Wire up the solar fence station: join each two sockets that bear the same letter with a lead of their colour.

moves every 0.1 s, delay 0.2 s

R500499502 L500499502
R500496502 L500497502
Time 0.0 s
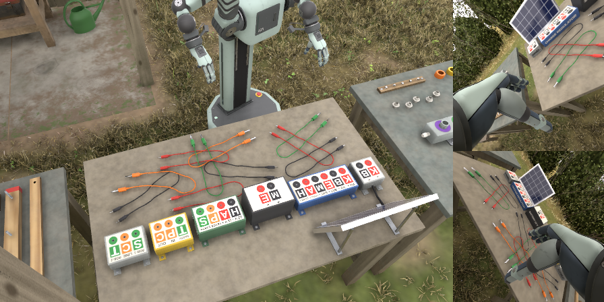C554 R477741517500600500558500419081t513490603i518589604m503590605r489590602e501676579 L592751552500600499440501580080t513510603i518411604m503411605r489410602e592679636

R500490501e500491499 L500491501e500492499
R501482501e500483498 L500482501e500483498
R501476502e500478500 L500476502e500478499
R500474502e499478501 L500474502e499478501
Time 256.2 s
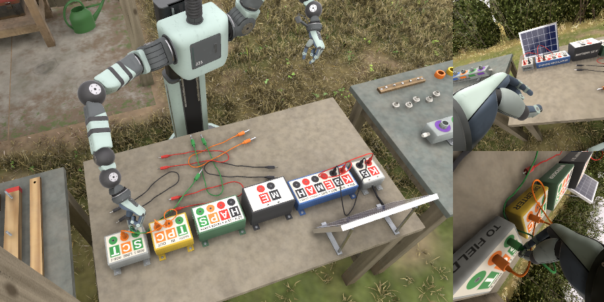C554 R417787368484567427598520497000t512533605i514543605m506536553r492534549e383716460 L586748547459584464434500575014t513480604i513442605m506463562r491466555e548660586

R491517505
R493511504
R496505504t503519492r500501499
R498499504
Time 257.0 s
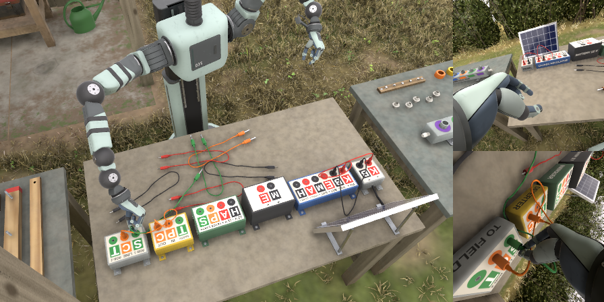C554 R417787368483569430598521497000t512534604i514544606m506537553r492536547e383714461 L585748546460584464434500575014t513480604i513442605m506463562r491466555e547660586

R500498502500500500500
hold
hold
hold
R500498502
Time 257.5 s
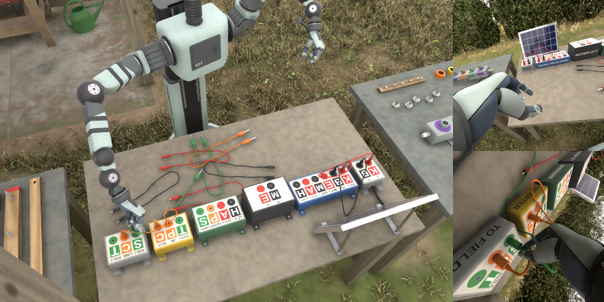C554 R417787368483569430598521497000t513535604i514544606m506537553r492536547e383714461 L585748546460584464434500575014t513480604i513442605m506463562r491466555e547660586

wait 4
Rt502514494i503485493m500500501r500500501
Rt501502498i501498498m500499504r500499504
Rt500490500i499510500m500499508r500497506
Rt500487500i499514500m499501507r500497506
Rt500486501i499514500m499500504r500499505
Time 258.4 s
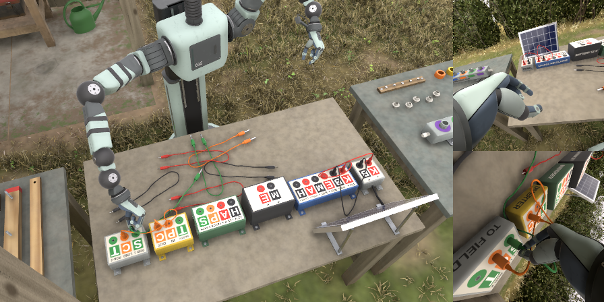C554 R417787368483569430598521497000t513533604i514546605m506536557r492534550e383714460 L585748546460584464434500575014t513480604i513442605m506463562r491466555e547660586

Rt500492500m500500502
Rt500497500i500502500r500501502
Rm500500501
hold
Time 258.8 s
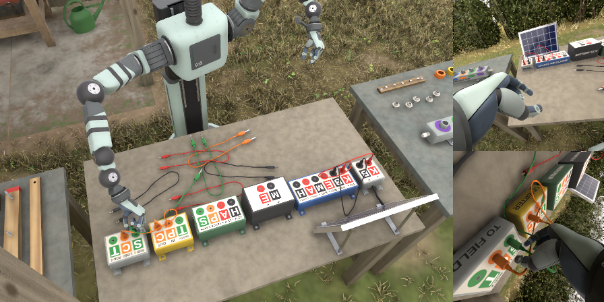C554 R417787369483569430598522497015t513520604i513559605m505537561r492533555e383714461 L585748546460584464434500575014t513480604i513442605m506463562r491466555e547660586

hold
R501494506
R502487513
R506481521502501500500
R511478526506503500500
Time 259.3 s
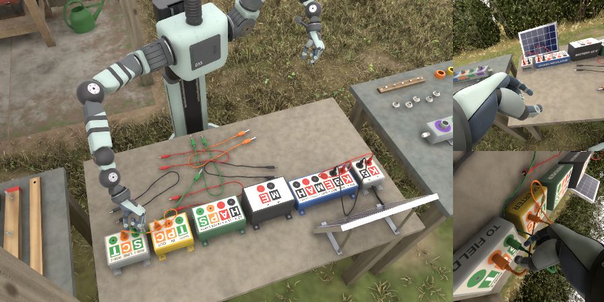C554 R417786370483569430598522497015t513520604i513558605m505537562r492534555e381713462 L585748546460584464434500575014t513480604i513442605m506463562r491466555e547660586

R514479526511505499500
R516483524515508498500
R517488522517509497500
R517491522517508496500
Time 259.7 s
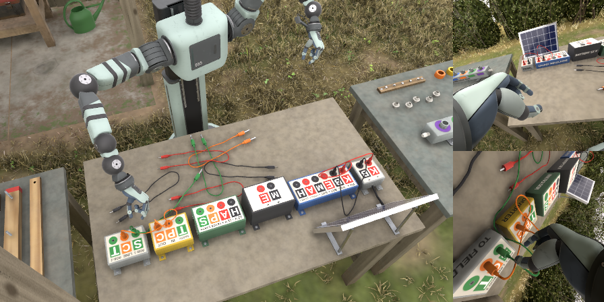C554 R422778380481577439598520495015t513520604i513558605m505537562r492534555e378708466 L585748546460584464434500575014t513480604i513442605m506463562r491466555e547660586

R517493523517508496500
R518495523517508495500
R519496522517508495500
R518499522517507495500
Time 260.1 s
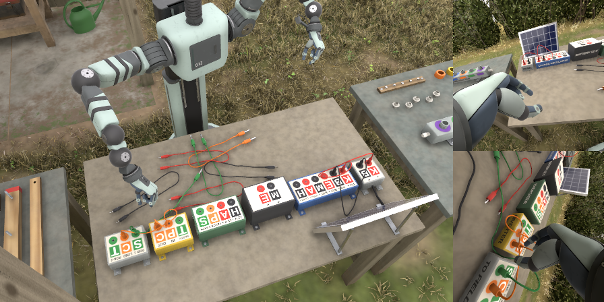C554 R430774390480591463598517487015t513520604i513558605m505537562r492534555e383703464 L585748546460584464434500575014t513480604i513442605m506463562r491466555e547660586

R519500522517507495500
R519502521517507494500
R519503521517507494500
R518505521516507493500
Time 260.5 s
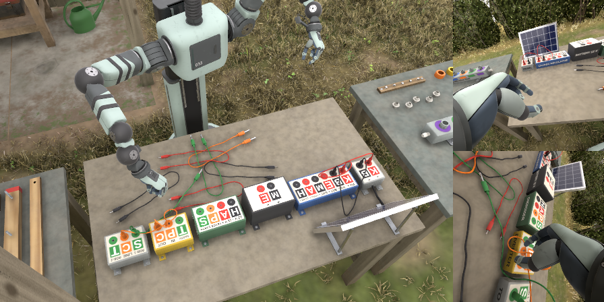C554 R438774400484598489597513480015t513520604i513558605m505537562r492534555e387702462 L585748546460584464434500575014t513480604i513442605m506463562r491466555e547660586

R518506521516507493500
R518508521517507493500
R519510520516507492500
R518512520516506492500
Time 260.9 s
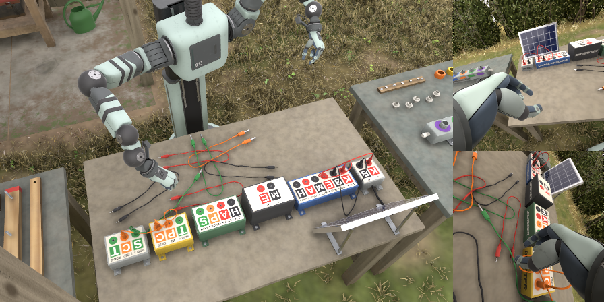C554 R447777409495599515596509473015t513520604i513558605m505537562r492534555e389704460 L585748546460584464434500575014t513480604i513442605m506463562r491466555e547660586

R517514520516506492500
R516515519516506491500
R515517519516506491500
R514520518516506491500
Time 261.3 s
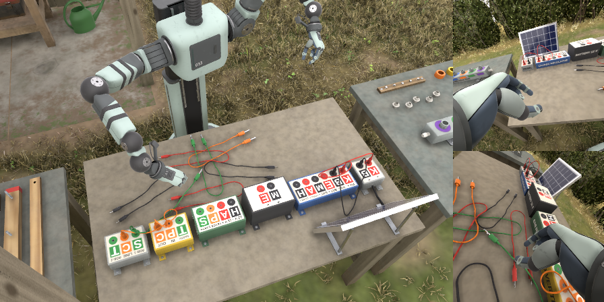C554 R455783418508592538594506466015t513520604i513558605m505537562r492534555e389711458 L585748546460584464434500575014t513480604i513442605m506463562r491466555e547660586

R513523516516506490500
R512525514515506489500
R509526512512505492500
R506526510507503495500
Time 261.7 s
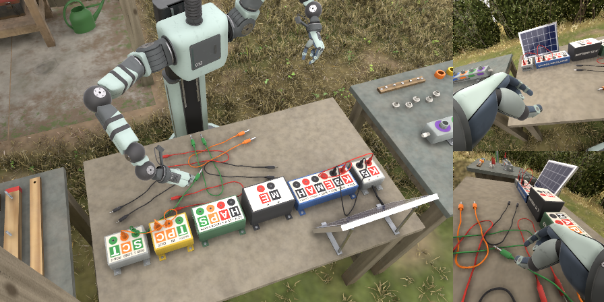C554 R462791426524578557591502459015t513520604i513558605m505537562r492534555e389721456 L585748546460584464434500575014t513480604i513442605m506463562r491466555e547660586

R504519507503501497500
R502509504
hold
hold
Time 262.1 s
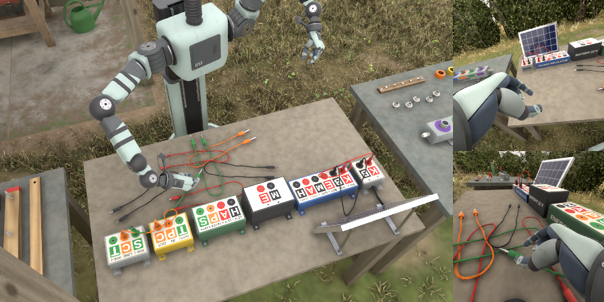C554 R464801429531570564590500456015t513520604i513558605m505537562r492534555e391727455 L585748546460584464434500575014t513480604i513442605m506463562r491466555e547660586

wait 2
R499499500
R499500500
R499500500
hold
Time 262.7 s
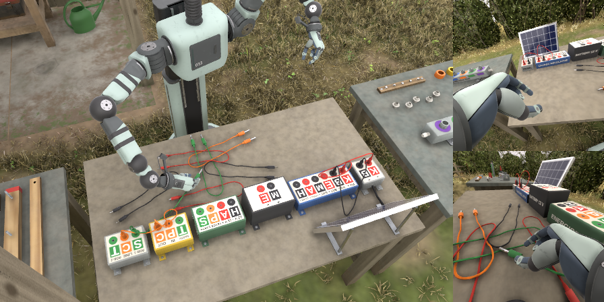C554 R464801429532571563590500455015t513520604i513558605m505537562r492534555e391727455 L585748546460584464434500575014t513480604i513442605m506463562r491466555e547660586

hold
R500500501t500499500i500501500
R502504504t500498500i500502500
R503508507
R503509507500501500500
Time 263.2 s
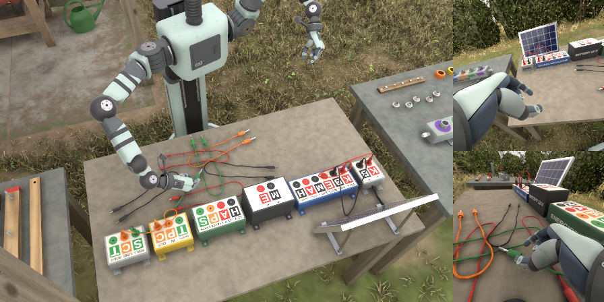C554 R464802429532571563590500455015t513520604i513559605m505537562r492534555e391727455 L585748546460584464434500575014t513480604i513442605m506463562r491466555e547660586

R503509506
R502508505
R502507504
R501507503
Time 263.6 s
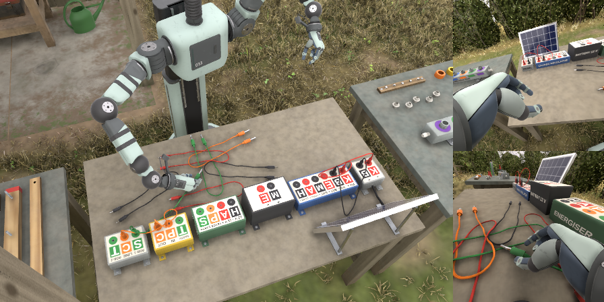C554 R466806431532571563589500455017t513518604i513560605m505537562r492534555e392729454 L585748546460584464434500575014t513480604i513442605m506463562r491466555e547660586

R500506502
R500503502
hold
Rt498500500i499501500
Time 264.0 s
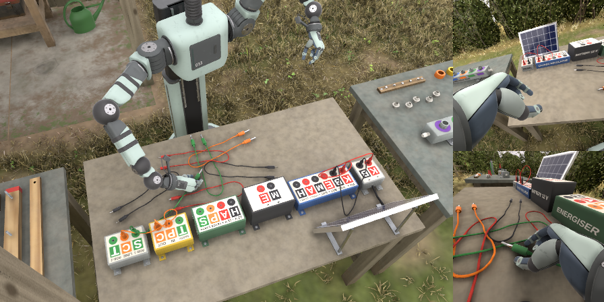C554 R466808432532571563589500455018t514518604i513560605m505537562r492534555e393730454 L585748546460584464434500575014t513480604i513442605m506463562r491466555e547660586

hold
Rt498502500i499499500
Rt499505500i500496500
hold
R499502502t499505500i500495500
Rt499504500i500495500
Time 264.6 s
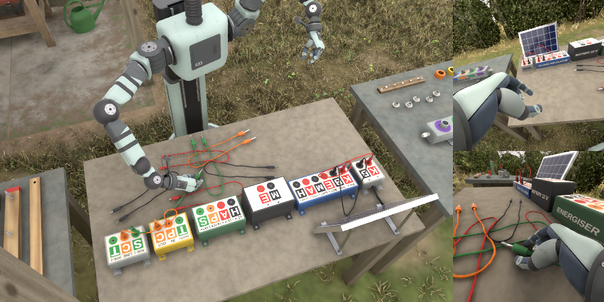C554 R467808432532571563589500455014t514521604i513559605m505537562r492534555e393731454 L585748546460584464434500575014t513480604i513442605m506463562r491466555e547660586

Rt499504500i500495500
Rt499504500i500494500
Rt499505500i500493500
Rt499505500i500492500
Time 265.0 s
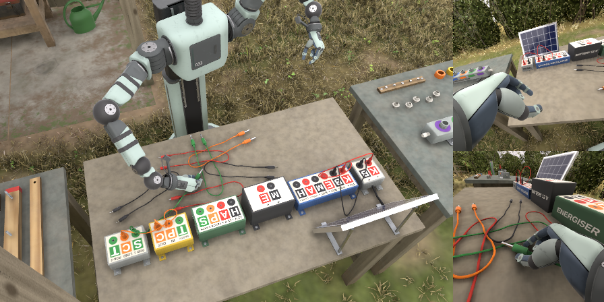C554 R467808432532571563589499455008t514525605i513555606m505537562r492534555e393731454 L585748546460584464434500575014t513480604i513442605m506463562r491466555e547660586

Rt499505500i500491499
Rt499504499i500492498
Rt500510496i502487495m500500498r500500498
Rt501516493i503481492m500500497
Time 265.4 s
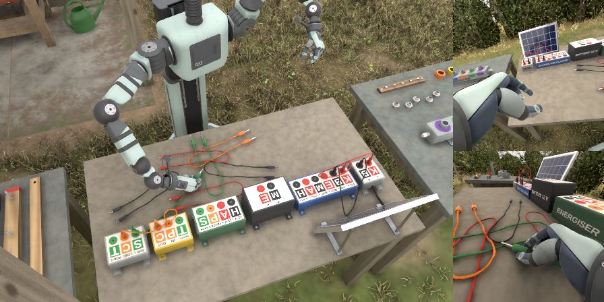C554 R467808432532571563589499455004t513527605i513552607m505537562r492534555e393731454 L585748546460584464434500575014t513480604i513442605m506463562r491466555e547660586

R498500501t501518493i503481492r500500497
R498497501t501519493m500500497
R499495501t501518494r500500498
R499493501t500513496i502487495m500500497r500500498
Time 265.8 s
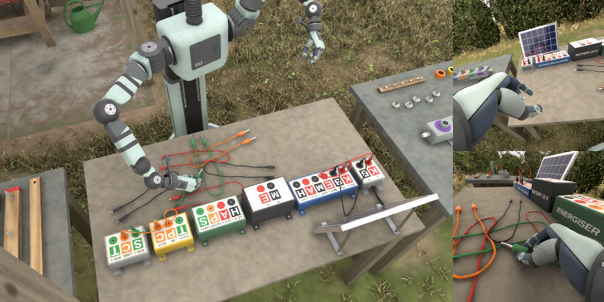C554 R466808432532571563589500455003t513527604i513550606m505537559r492534553e393730454 L585748546460584464434500575014t513480604i513442605m506463562r491466555e547660586

Rt500509498i501491498r500500498
R500497501m500500497r500500498
Rt501510497r500500498
Ri502490497m500500498r500501498
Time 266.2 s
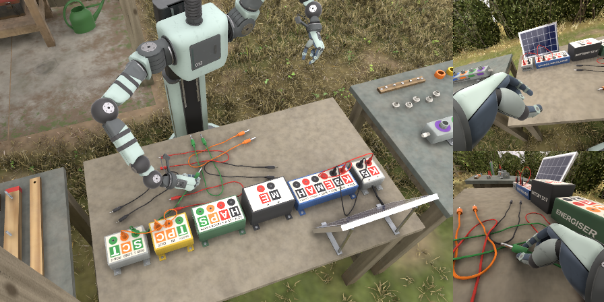C554 R466806432532571563589500455004t513527605i513551606m505537556r492534550e392729454 L585748546460584464434500575014t513480604i513442605m506463562r491466555e547660586

R500498501t502511497i502489496
R500492501t502513496i503487495m500501498r500501499e496501502
R499486500499500500500i502487495r500501499e493496504
R499481500497499501500
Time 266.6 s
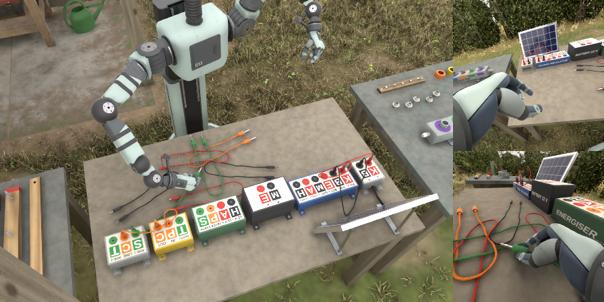C554 R466805432532571563589500455004t513527605i514550606m505537554r492535548e391729455 L585748546460584464434500575014t513480604i513442605m506463562r491466555e547660586

R500478499494497502500
R501476498490494504500
R502476497487492506500
R502476497485492506500t502515495i502486495r500501499
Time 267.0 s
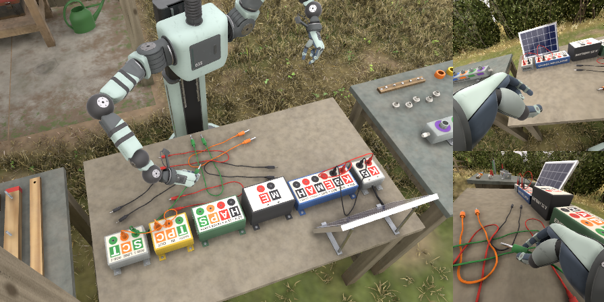C554 R466796431527577558591499459004t513527605i513550606m505538553r492536548e389723456 L585748546460584464434500575014t513480604i513442605m506463562r491466555e547660586

R501477496484492505500
R501477495484492505500t502514496i502488496
R501477494484491505500
R501478493484491504500
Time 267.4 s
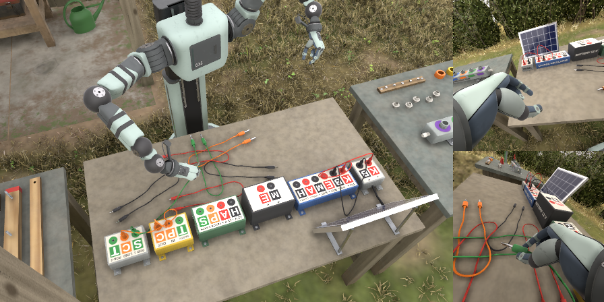C554 R467787429514590541595499470004t513527605i513550606m505538553r492536547e389715457 L585748546460584464434500575014t513480604i513442605m506463562r491466555e547660586

R501480491484492503500
R502481490484492503500
R502481489484492503500
R502482488484492502500
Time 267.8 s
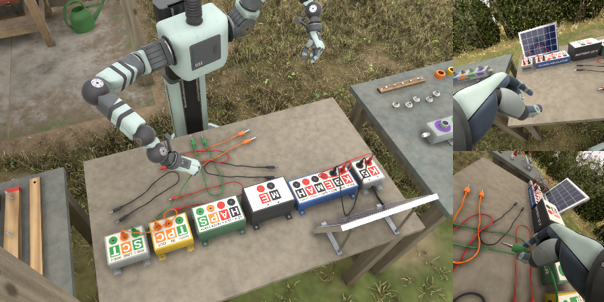C554 R467779424505598520598498483004t513527605i513550606m505538553r492536547e390708458 L585748546460584464434500575014t513480604i513442605m506463562r491466555e547660586

R502484487483492501500e502493501
R502486486483492501500e500496501
R502487485484492500500e501495501
R502488483484492499500
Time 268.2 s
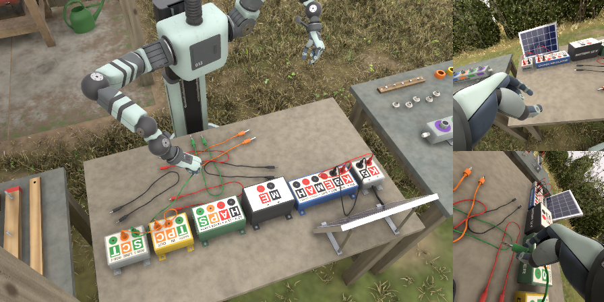C554 R468772417502600495600498495004t514527605i513550606m505538553r492536547e390704459 L585748546460584464434500575014t513480604i513442605m506463562r491466555e547660586

R502490482483492499500
R502493482483492499500
R502495482484492498500
R503498481484492497500
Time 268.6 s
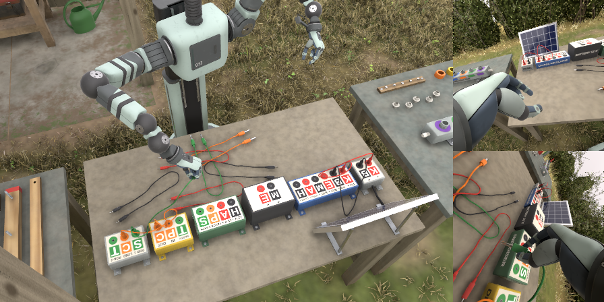C554 R469768409505596472600497508004t514527605i513550606m505538553r492536547e391702459 L585748546460584464434500575014t513480604i513442605m506463562r491466555e547660586

R503501481484492497500
R502504481484492497500
R503505482484492496500
R503509483484493495500
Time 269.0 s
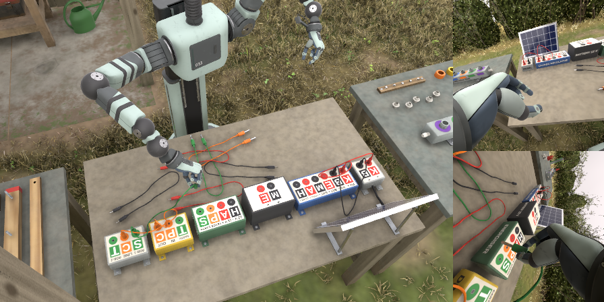C554 R471768399513586451598497520004t514527605i513550606m505538553r492536547e391704459 L585748546460584464434500575014t513480604i513442605m506463562r491466555e547660586

R503511484485493494500
R504515484489495496500
R504517486495497498500
R503511492
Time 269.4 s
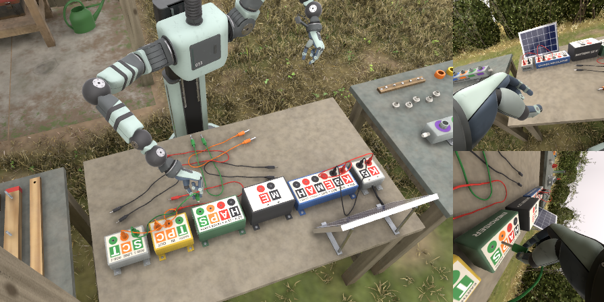C554 R472773391523573436595496530004t514527605i513550606m505538553r492536547e391710457 L585748546460584464434500575014t513480604i513442605m506463562r491466555e547660586

hold
hold
R500498502
hold
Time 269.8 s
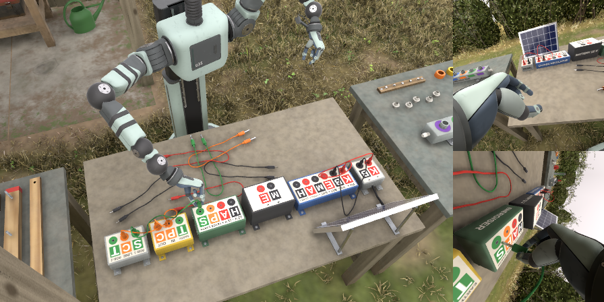C554 R473775388525572435595496532004t514527605i513550606m505538553r492536547e394711455 L585748546460584464434500575014t513480604i513442605m506463562r491466555e547660586

R500500500499500500500
R500502500498500503500
R499504501497500505500
R500504501497500504500
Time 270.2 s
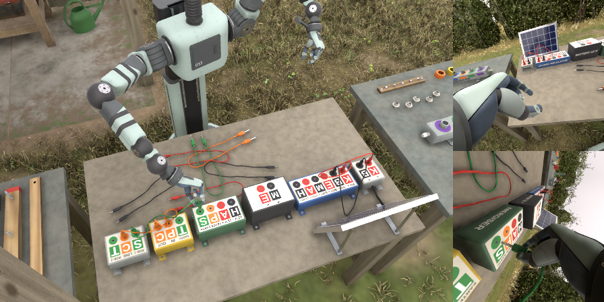C554 R473776388523572434595498532004t514527605i513550606m505538553r492536547e394711455 L585748546460584464434500575014t513480604i513442605m506463562r491466555e547660586

R499505501
R499506501
R499506501
R500504501
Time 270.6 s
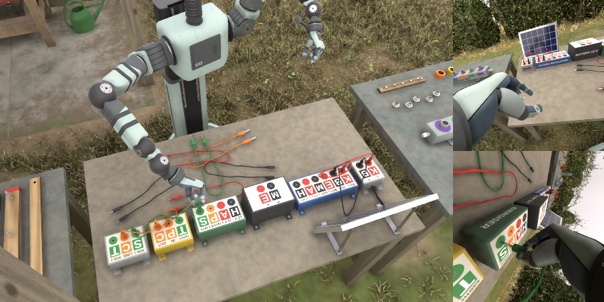C554 R473778388521571433595502532004t514527605i513550606m505538553r492536547e395711454 L585748546460584464434500575014t513480604i513442605m506463562r491466555e547660586

hold
hold
Rt500514495
hold
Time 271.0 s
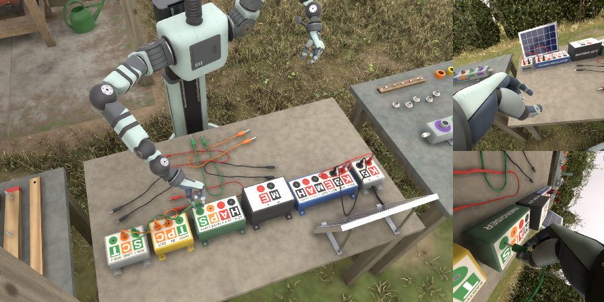C554 R473780388521571433595502532004t514527605i513550606m505538553r492536547e396711454 L585748546460584464434500575014t513480604i513442605m506463562r491466555e547660586

hold
R499501501500500499500
R499502501499500498500
R498503501500500497500
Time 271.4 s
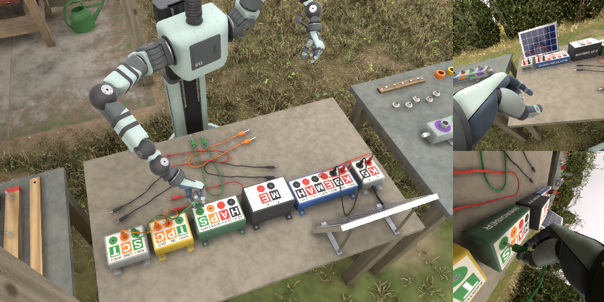C554 R473780388521571433595502532004t514528605i513551606m505538553r492536547e396712454 L585748546460584464434500575014t513480604i513442605m506463562r491466555e547660586

R498502501501500496500
R498502501501500497500
R499502501501500498500
R499502501501500498500
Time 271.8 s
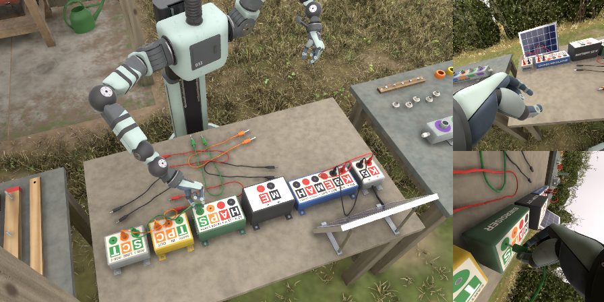C554 R473781388524570433595497532004t513528604i513551606m505538553r492536547e395713454 L585748546460584464434500575014t513480604i513442605m506463562r491466555e547660586

R499503501501500497500t502516494i503484494
R499504501t502518493i503482493
R498505501501500498500t503520492i503479492
R498506501t504522491i504477490
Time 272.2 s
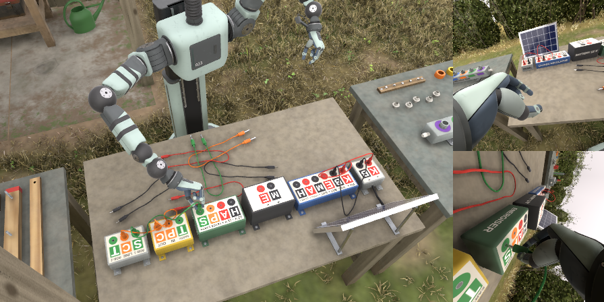C554 R473781388527570434595493532003t512528604i513551606m505538553r492536547e394715454 L585748546460584464434500575014t513480604i513442605m506463562r491466555e547660586

R498507501t505524489i503474488
R498507500t505525489i500473487
R499506500t507525489i503474487
R499502501
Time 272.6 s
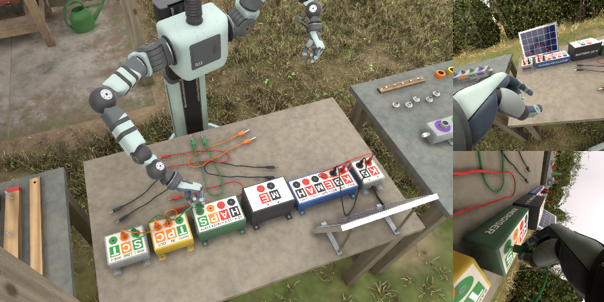C554 R473783388528570434595492532003t511529604i514551606m505538553r492536547e394716454 L585748546460584464434500575014t513480604i513442605m506463562r491466555e547660586

R499499501
hold
hold
R499499501t507523490i505477490
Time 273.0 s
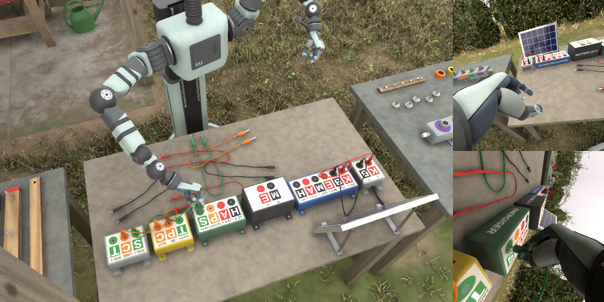C554 R473783388528570434595492531003t511529604i513550606m505538553r492536547e394716454 L585748546460584464434500575014t513480604i513442605m506463562r491466555e547660586

Rt507526488i505475488
Rt506523491i504478491
Rt504514495i502486495
R500499501t502505499i501495499
R500498501t500499500i499500500
hold
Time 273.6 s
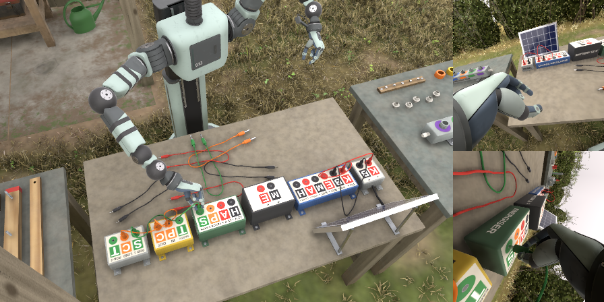C554 R473783388528570434595492532004t512528604i513551606m505538553r492536547e394716454 L585748546460584464434500575014t513480604i513442605m506463562r491466555e547660586

R500498500499500500500t500499500i500500499
R500496500498500505500i500500499
R501493500496500510500t501497499i500502499e506490499
R501492501496500512500t501495500i500506499m500499502r500499502
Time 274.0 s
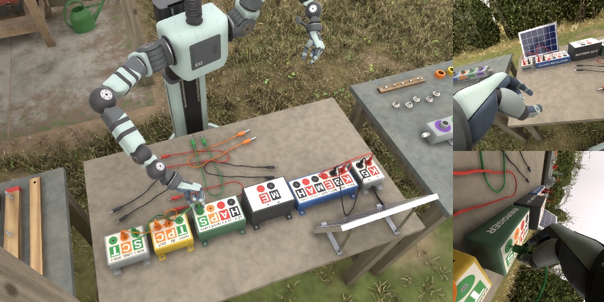C554 R473783388526570433595495532007t512526604i513553606m505538553r492536547e395715454 L585748546460584464434500575014t513480604i513442605m506463562r491466555e547660586

R501492501496500513500m500499503r500498505
R501492500495500513500t500498500i500502500m500499506r500498506
R501493500496500512500m500500505r500498505
R500495501498500508500i500498500m500500503r500499504
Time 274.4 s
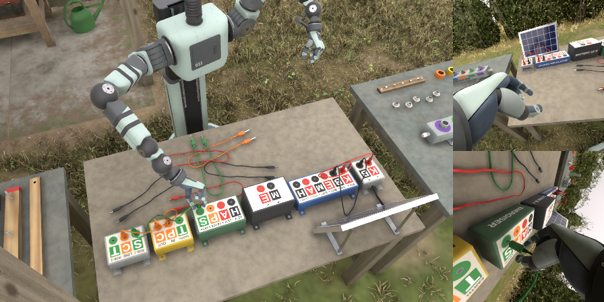C554 R473779387513569429594515531013t512522604i513558605m505537556r492534551e398708454 L585748546460584464434500575014t513480604i513442605m506463562r491466555e547660586

Rm500500502
Rm500500502
hold
Ri500499500m500500503r500500501
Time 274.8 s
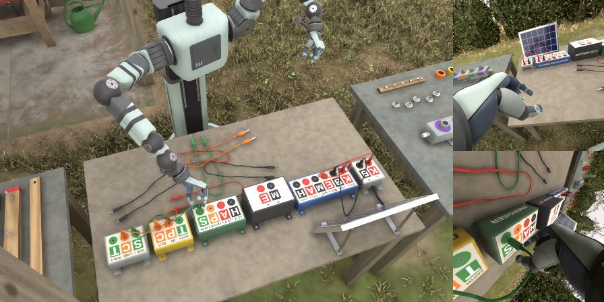C554 R473778387508569428593522531012t512522604i513557605m505537560r492533555e401706454 L585748546460584464434500575014t513480604i513442605m506463562r491466555e547660586

R501500500t500504500i500495500
R502500500
Ri500495500
Rt500503500i500495500
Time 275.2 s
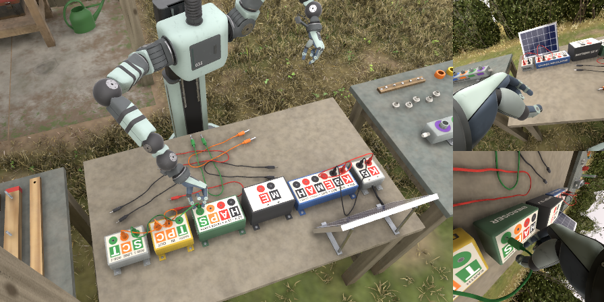C554 R473779387508569428593522531007t512525604i513553605m505537562r492533556e401706453 L585748546460584464434500575014t513480604i513442605m506463562r491466555e547660586

Rt500503500i500495500
Ri501495500
Rt500503501i501494500
Rt500503500i501494499
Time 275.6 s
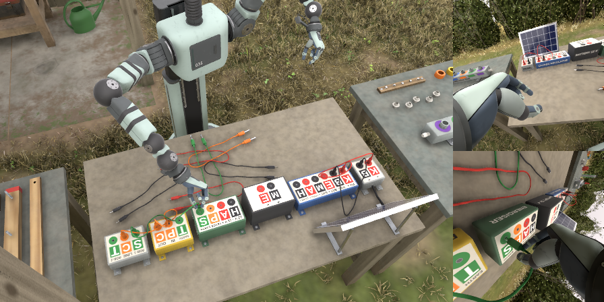C554 R474778387508569428593522531002t513528604i513549606m505537563r492533556e401706453 L585748546460584464434500575014t513480604i513442605m506463562r491466555e547660586

Rt500504500i501494499
Rt500505500i500497499
R498503501t500501500i500497499
R498507501t501508497i502489496m500500499r500500499
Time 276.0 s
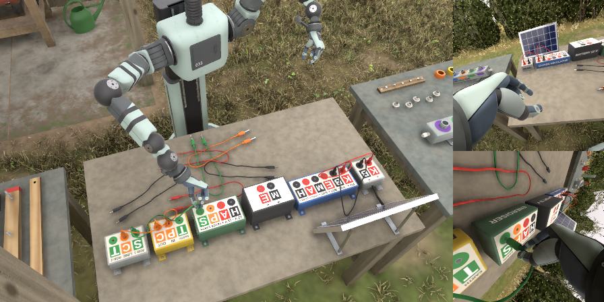C554 R474778387508569428593522531000t512531605i514546606m505537563r492533556e401706453 L585748546460584464434500575014t513480604i513442605m506463562r491466555e547660586

R497510501t502514494i503483493m500500497r500500497
R496513501t502518493i503481492
R495516501i503482492m500500497
R493519502m500500497r500500498
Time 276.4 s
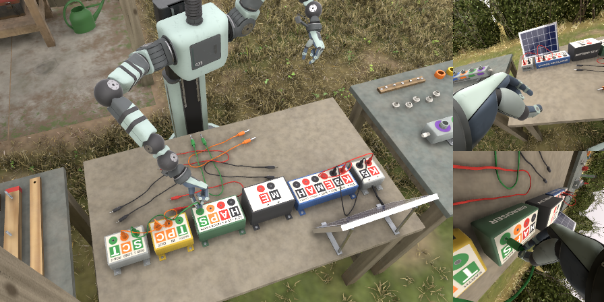C554 R474779387509567427593521531000t513532604i514542605m505537560r492534553e402707453 L585748547459584464434500575014t513480604i513442605m506463562r491466555e547660586

R492522502r500500498
R492523501m500500497r500500498
R491521502
R489522503m500500497r500500498
